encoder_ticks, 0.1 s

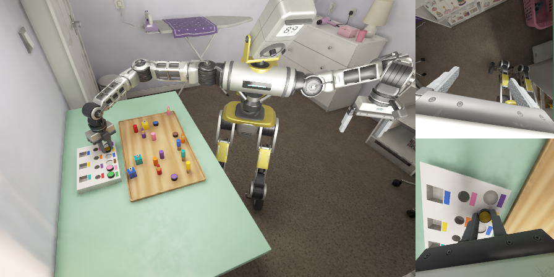R joints 81 87 -96 68 -85 75 -84, 339 -633 44, 0 0 -100, -90 44 0, 26. L joints 20 110 6 120 120 -102 31, 283 372 297, 0 0 -100, 0 -100 0, 110. Torso joints 337. Base. Camera 974 -52 781, -73 -13 -67, -19 98 3
2966,3043,953,2826,1085,2904,1095,26,2272,3304,2114,3415,3418,891,2398,110,337,0,0,2048

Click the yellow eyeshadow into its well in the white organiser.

2968,3044,956,2826,1083,2910,1095,0,2276,3301,2110,3416,3416,890,2398,110,338,0,0,2048
